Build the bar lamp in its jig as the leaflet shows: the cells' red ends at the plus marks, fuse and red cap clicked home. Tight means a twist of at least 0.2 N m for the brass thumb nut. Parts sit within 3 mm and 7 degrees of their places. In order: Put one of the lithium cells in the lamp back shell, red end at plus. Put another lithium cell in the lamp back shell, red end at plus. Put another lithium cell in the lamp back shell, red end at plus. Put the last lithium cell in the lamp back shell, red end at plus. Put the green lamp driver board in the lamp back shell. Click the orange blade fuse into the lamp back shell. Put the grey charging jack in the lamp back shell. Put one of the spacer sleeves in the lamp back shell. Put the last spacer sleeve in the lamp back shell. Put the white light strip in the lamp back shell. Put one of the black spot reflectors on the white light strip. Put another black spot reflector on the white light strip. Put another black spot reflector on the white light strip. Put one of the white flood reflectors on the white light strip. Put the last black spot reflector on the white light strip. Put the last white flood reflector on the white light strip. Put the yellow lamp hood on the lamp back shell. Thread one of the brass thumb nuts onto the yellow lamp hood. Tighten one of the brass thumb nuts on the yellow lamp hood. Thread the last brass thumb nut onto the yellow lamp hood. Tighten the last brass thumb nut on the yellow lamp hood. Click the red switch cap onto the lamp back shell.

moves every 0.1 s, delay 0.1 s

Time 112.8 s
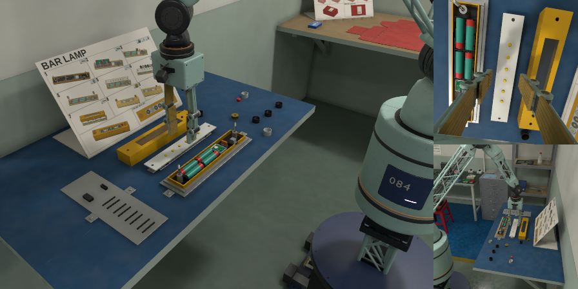C534 R474639471499600500421500561062e544459467

R501513500
R500512500
R500508500
hold
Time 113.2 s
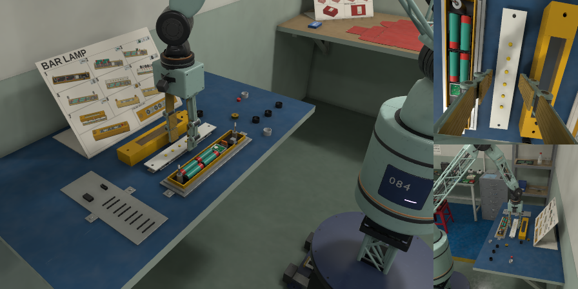C534 R474645471500600500421500561062e541463468

hold
hold
hold
R500500500500499500474
hold
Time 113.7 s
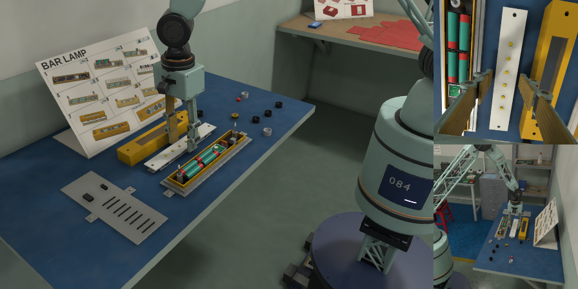C534 R474646471499600500420500561062e540463468

hold
hold
hold
hold
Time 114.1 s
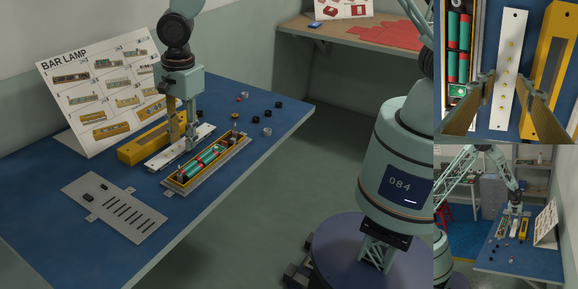C534 R474646471499600500420500560047e540463468

R500495500
R500487500
R505476496
R513466490
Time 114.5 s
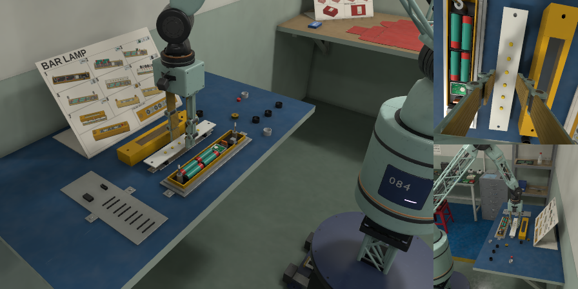C534 R474643471499600500420500560047e542461468

R523466483
R533475475
R536486472
R533492475
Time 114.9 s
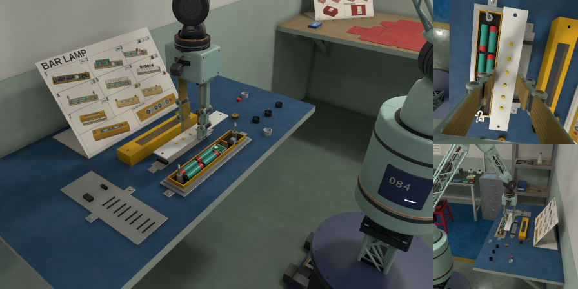C534 R486629462498600500420498560047e555450463

R524499482499501497500
R514506489
R506508495
hold
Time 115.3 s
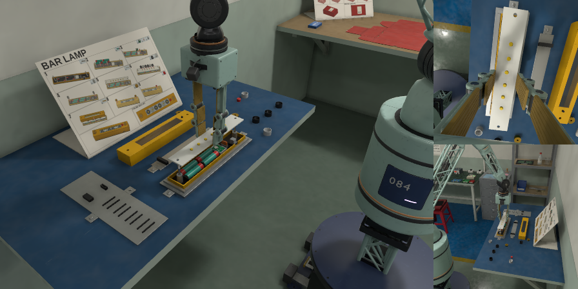C534 R495629455499600500421499561047e561446458

R500500500
hold
hold
R500501500500499500500
R500504500
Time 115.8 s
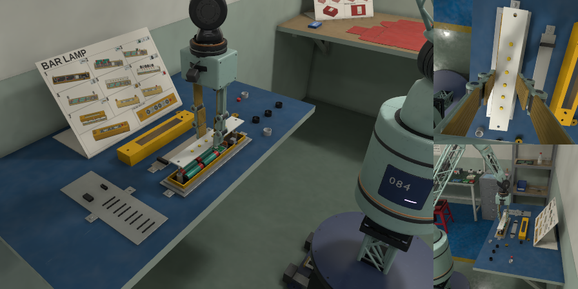C534 R495630455500600500421500561047e560447458

R500506500
R500506500
R500505500500500501500
R500505500
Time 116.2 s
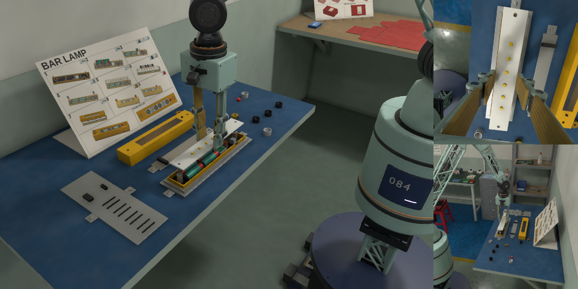C534 R495632455500600499420500560047e558448458

R500505500
R499505500
R500505500
R500505500
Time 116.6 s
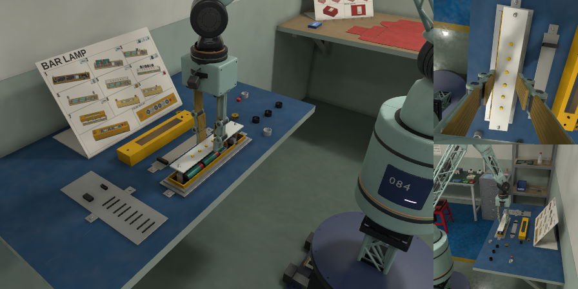C534 R495635455499600499420500560047e557449458

R500505500
R500505500
R500506500
R500506500
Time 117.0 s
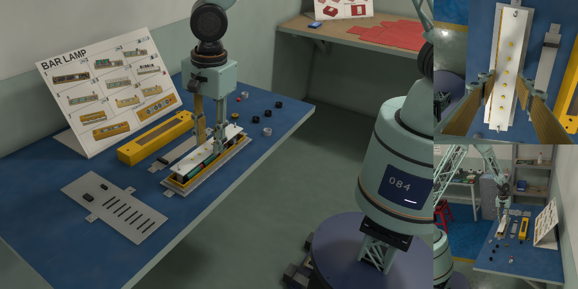C534 R495637455499600499420500560047e555450458

R500506500
R501505500
R500504500
hold
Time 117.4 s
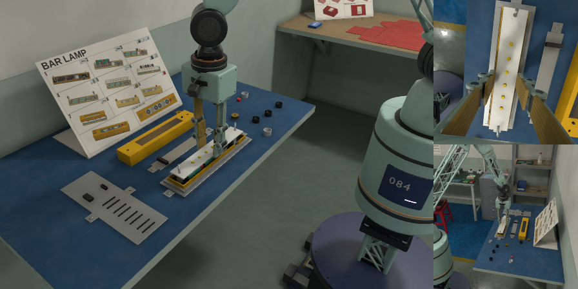C534 R495640455499600499420500560047e553452458

R500500500
hold
hold
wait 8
R500500500500500500511
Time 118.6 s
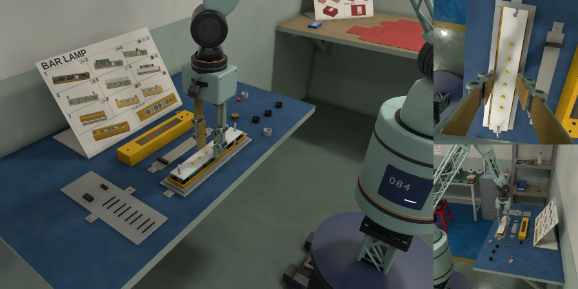C534 R495640455499600500420500560047e553452458

hold
hold
hold
R500499500
R501492501
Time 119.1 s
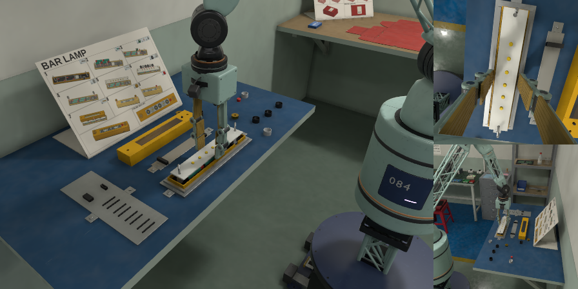C534 R495640455499600500420500560058e553452458

R502482503
R513481518
R525488536
R533494548
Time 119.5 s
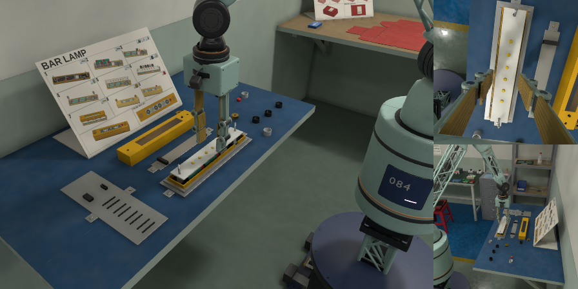C534 R497634458499600500420499560058e558448460

R535498550
R537501551
R537502551
R537502551502500498500
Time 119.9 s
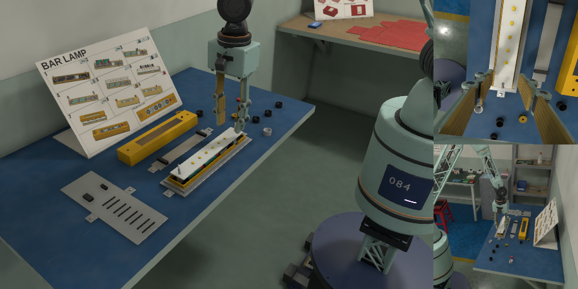C534 R510633477498600498420500560058e567443474

R536503550
R532505546
R529506540
R522507529
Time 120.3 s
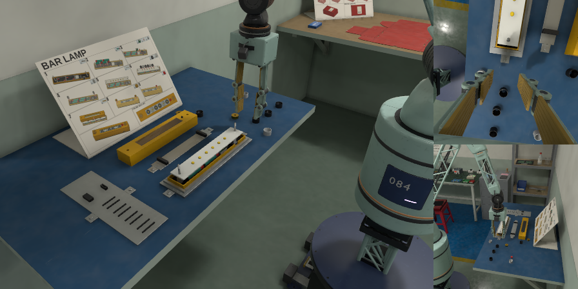C534 R528634501498600498420500560058e573441488

R513507519
R506505509
R502502503
hold
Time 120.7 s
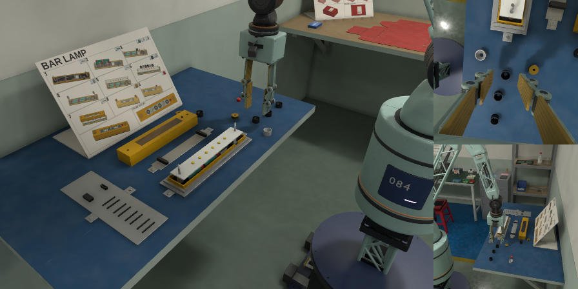C534 R534637510499600498420500560058e574442495

hold
R500509500501500499482
R500516500501499499500
R499518500
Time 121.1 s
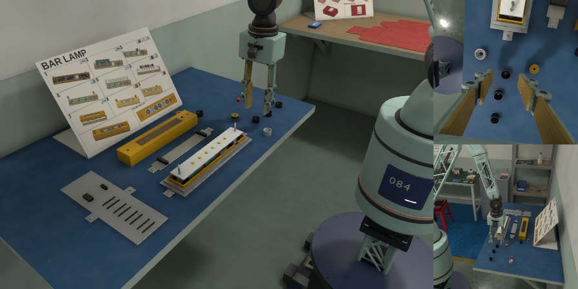C534 R535638511500600500420500560058e572443495

R500515500501500500500
R500514500
R500511500
R501506500
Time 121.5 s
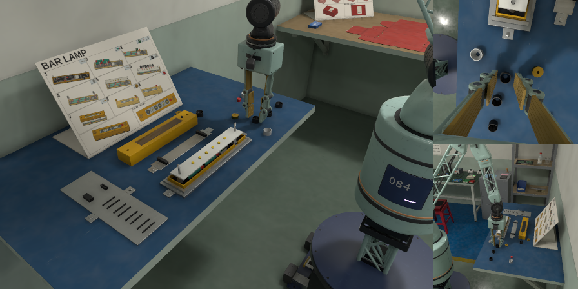C534 R534645511501600501420500559040e565448497

hold
hold
hold
R500500500500500500479
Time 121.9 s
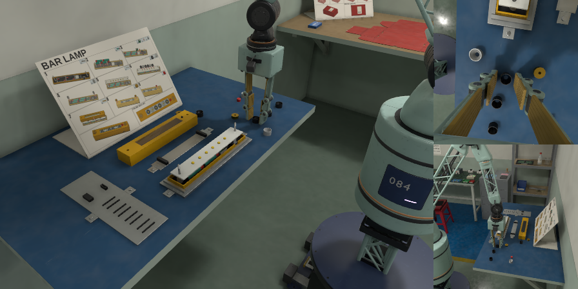C534 R534647511501600501420500559040e564449498

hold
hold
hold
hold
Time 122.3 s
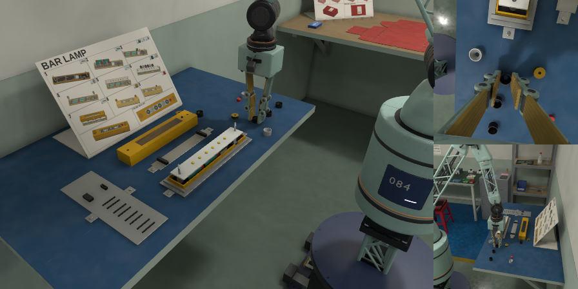C534 R534647511501600501420500559025e564449498

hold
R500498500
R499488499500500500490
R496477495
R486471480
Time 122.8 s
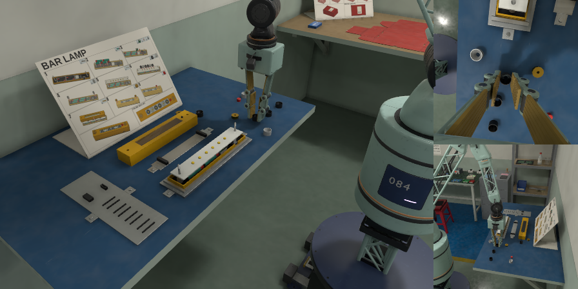C534 R534643510500600501420500559025e566447497

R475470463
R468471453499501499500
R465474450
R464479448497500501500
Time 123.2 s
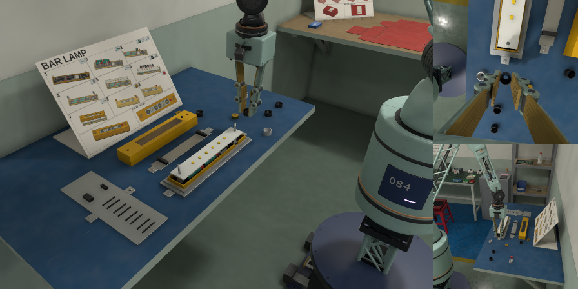C534 R523630494501600503420499560025e573440482

R465485449
R469498455
R475512464
R485521478
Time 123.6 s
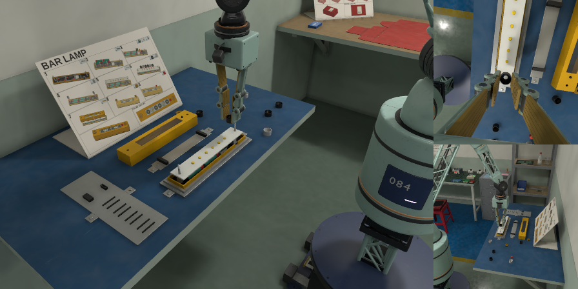C534 R509626474501600503420499560025e571440468

R494520491
R499513498
hold
hold
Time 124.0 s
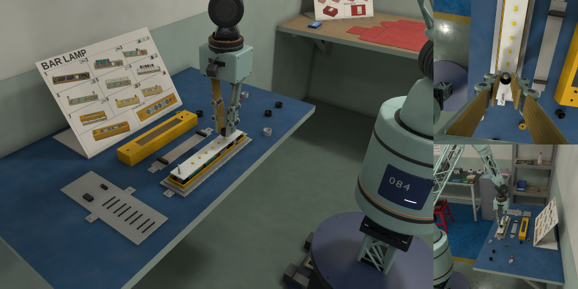C534 R506633470501600500420500560025e563445466

hold
R499505500
R499509500
R499511500
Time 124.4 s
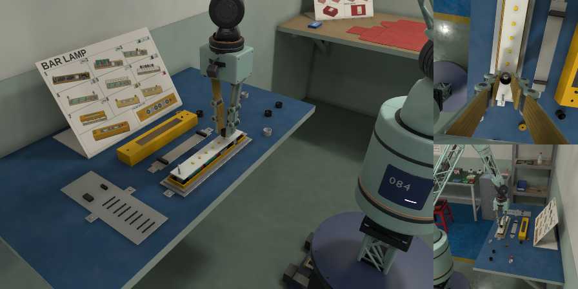C534 R506634470500600500420500560025e562445467

R500509500
R500505500
R500502500
hold
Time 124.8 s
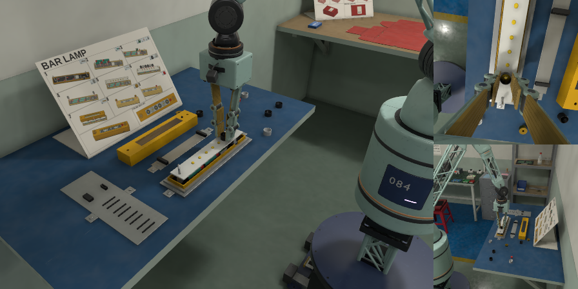C534 R506637470500600500420500560025e559447467

hold
R500500500
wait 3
R500500500500500500515
hold
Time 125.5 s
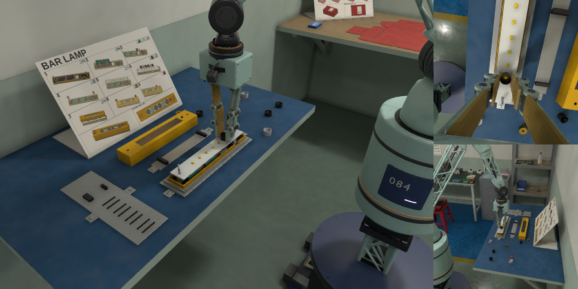C534 R506637470500600500420500560025e560447467

hold
hold
hold
hold
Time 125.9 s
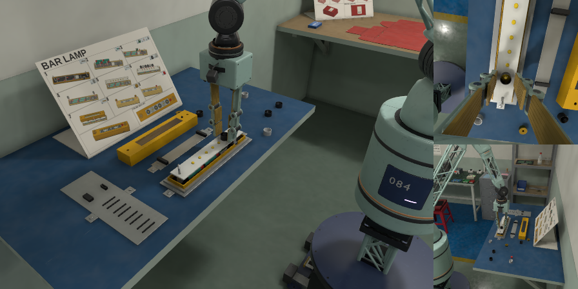C534 R506637470500600500420500560040e560447467

R500496501
R499487502
R495482511
R487487532
R479496550
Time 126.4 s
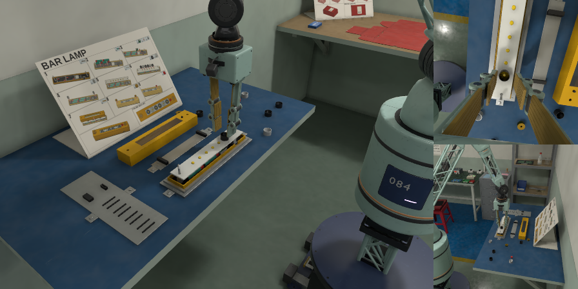C534 R505632472500600500420500560040e563445468

R476501558
R476504559
R476506560
R477508557
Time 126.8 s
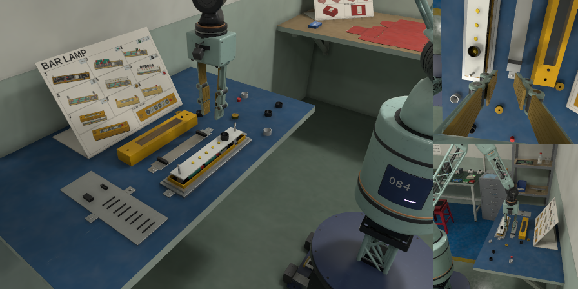C534 R495631495501600498420502560040e559449482

R480508551
R483509541
R489510528502499501500
R493509515
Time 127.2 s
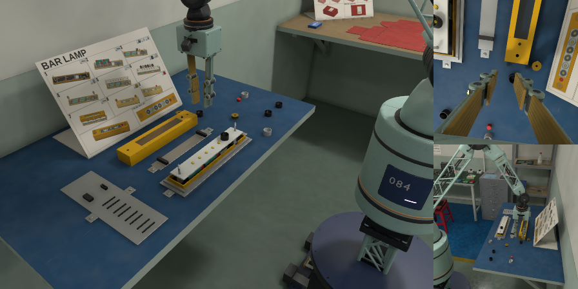C534 R487635518501600498420502560040e553456496

R497505507
hold
hold
hold
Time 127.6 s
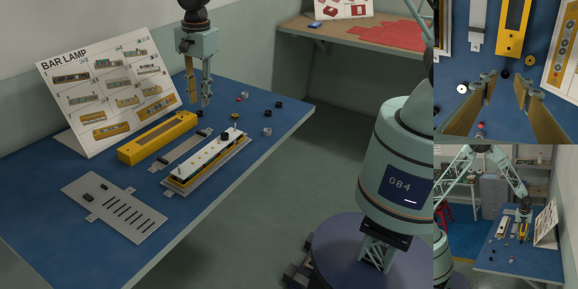C534 R485637522501600499420501559040e551459498

R501508499501500501500
R501515498502501501500
R500517499
R500514499
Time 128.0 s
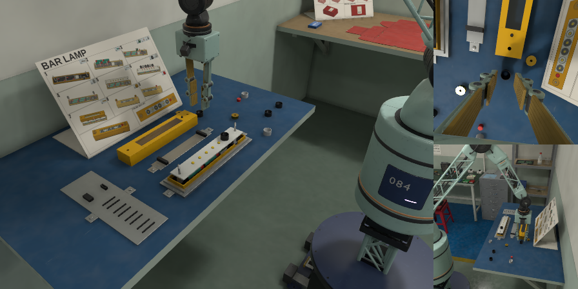C534 R485639522500600500420500560040e550460498

R500513500
R501512500
R501507500
hold
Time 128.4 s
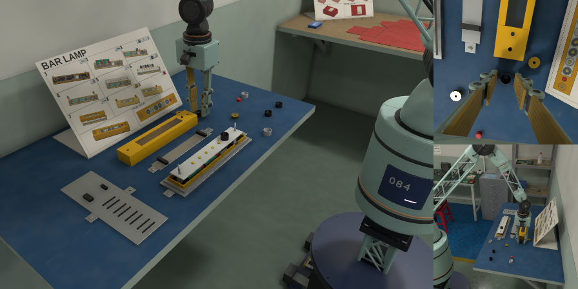C534 R485646521500600501420499560040e546463499

hold
hold
R500500500500500500479
hold
hold
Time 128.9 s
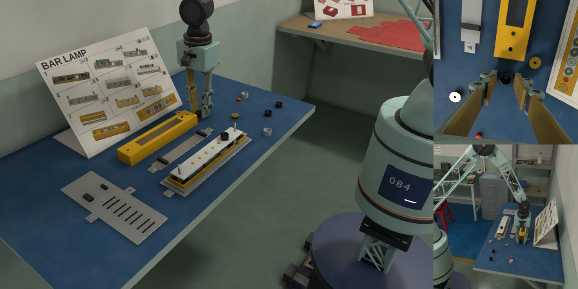C534 R485647521499600501420499560040e546463499

hold
hold
hold
R499498500500500500491
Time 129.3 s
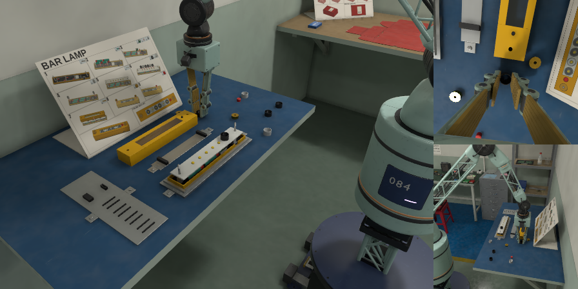C534 R485647521499600501420499560025e546463499

R500489500
R501478496
R504471480
R507472461
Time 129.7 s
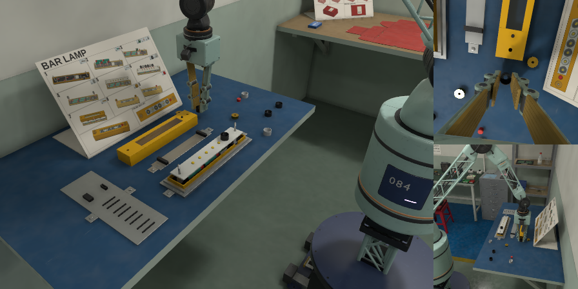C534 R485642521499600501420498560024e549460497

R510479448500500499500
R511487442
R511492439
R512494439
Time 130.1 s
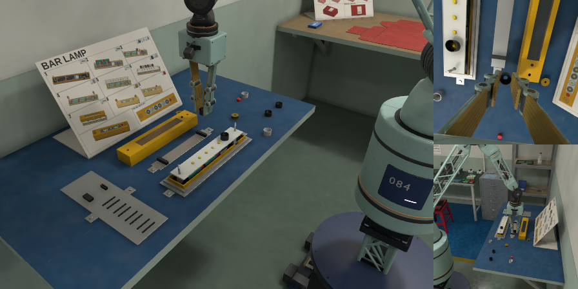C534 R490632496498600503420497560024e557451483

R512497439497500499500
R512498440
R510500446
R509502454
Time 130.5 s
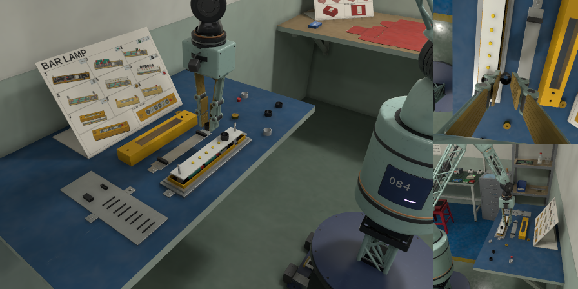C534 R494630473499600503420497560024e560447467

R506505468
R504508482497500499500
R501507493
hold
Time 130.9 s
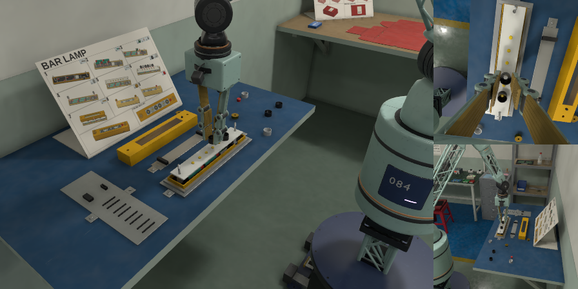C534 R497632458500600501420499560024e560447459

hold
hold
R500505500
R500509500
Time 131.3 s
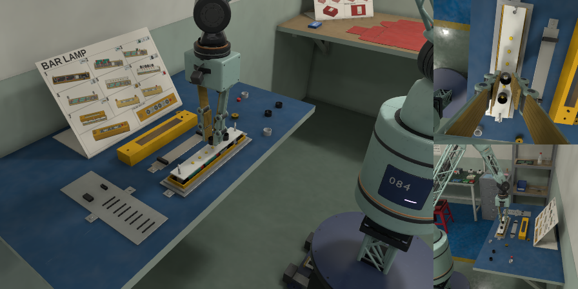C534 R497633458500600500420500560024e559447459

R500511500501500499500
R501509500
R500505500
hold
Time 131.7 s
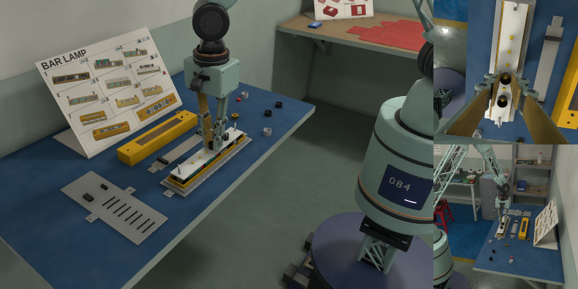C534 R497637458501600501420500560024e556450459

hold
R500500500500500500515
hold
hold
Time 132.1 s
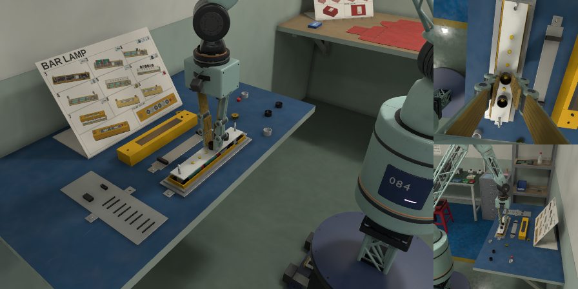C534 R497637458501600501420500560030e555450459

hold
R500499500
R501490501
R504481505
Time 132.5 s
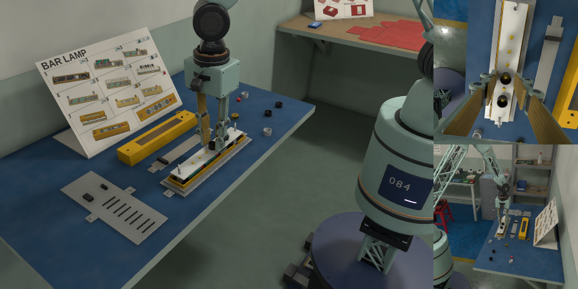C534 R497636458501600501420500560040e556450459

R516483520
R528492537
R535497546499500500500
R538500548
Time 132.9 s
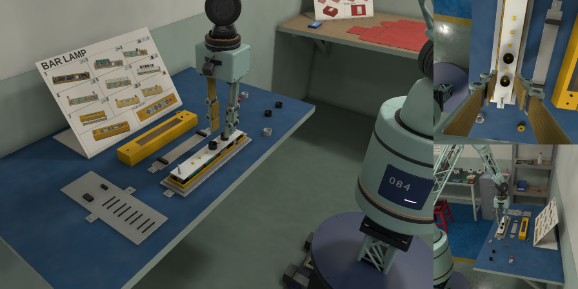C534 R506630469500600500420500560040e564444464

R538502549
R538503549
R538504549
R537504549
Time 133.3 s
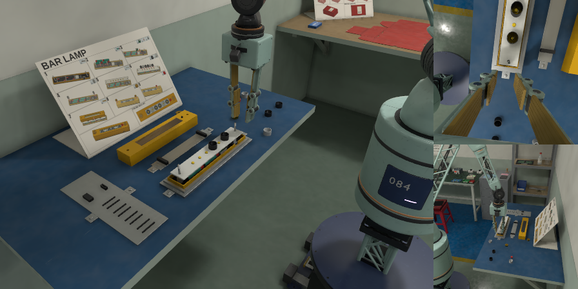C534 R522631491499600498420500560040e572440479

R538505548
R537506547
R534507543
R528508536502499498500
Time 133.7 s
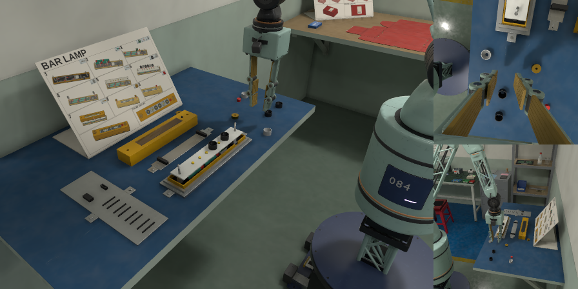C534 R539634512499600498420500560040e579439493

R520508526
R513508516
R506505507
hold
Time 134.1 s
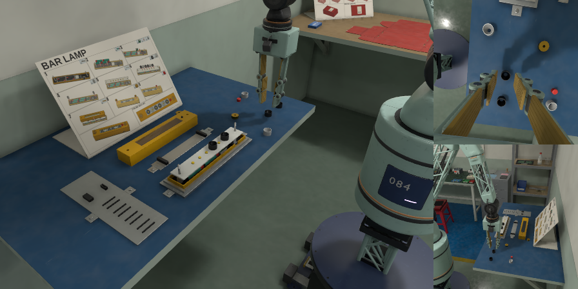C534 R546636521499600498420500560040e581441503

R500500500502500499500
hold
hold
R500508500
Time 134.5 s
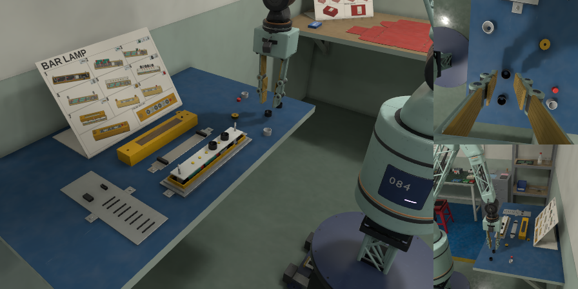C534 R547637522500600500420500560040e580441503

R499515500
R499518500
R500515500
R500513500
